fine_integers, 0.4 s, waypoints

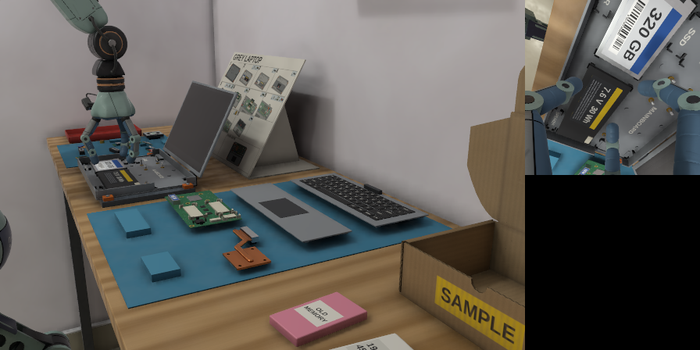R 293 1 58, -1 -2 -100, 100 1 -1, 73, tips 0 -48 146, 37 21 144, -37 21 144. Base. Camera 99 -1183 345, 41 87 -28, 90 -43 -2
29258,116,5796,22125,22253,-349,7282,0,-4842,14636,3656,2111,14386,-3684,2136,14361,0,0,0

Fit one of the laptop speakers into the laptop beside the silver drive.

28664,6601,7045,22277,22191,-155,3872,0,-3169,13284,2064,1210,13252,-2045,1204,13228,-14,-9,-2
